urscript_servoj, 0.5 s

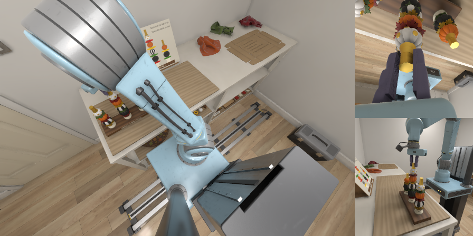R joints -58 23 -44 105 -1 70 133, 474 187 282, 0 0 -100, 56 -83 0, 20. Torso joints 552. Camera -8 147 700, 37 -27 -89, -58 -81 0
servoj([-1.0112, 0.3964, -0.7682, 1.8344, -0.0182, 1.2172, 2.3271])
rq_move(185)
set_torso([0.552])

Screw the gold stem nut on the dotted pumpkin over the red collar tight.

servoj([-0.8382, 0.3741, -0.5364, 1.7991, -0.1104, 1.2060, 1.5882])
rq_move(159)
